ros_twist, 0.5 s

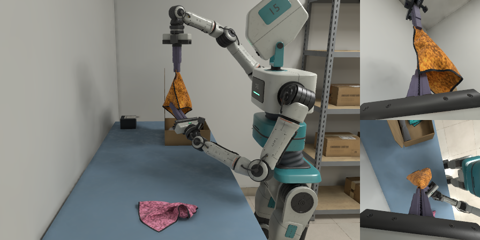R 506 -118 484, 0 0 -100, -92 39 0, 2. L 527 -120 310, 48 -70 53, -82 -57 -1, 2. Base. Camera 527 1413 611, -2 -97 -24, -100 2 0

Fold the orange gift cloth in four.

right_twist: {linear: {x: 0.011, y: 0.030, z: -0.022}, angular: {x: 0.00, y: 0.00, z: 0.70}}
right_gripper: {position: 0.002}
left_twist: {linear: {x: -0.007, y: 0.092, z: -0.024}, angular: {x: 0.21, y: 0.14, z: -0.13}}
left_gripper: {position: 0.000}
cmd_vel: {linear: {x: 0.000, y: 0.000}, angular: {z: 0.000}}
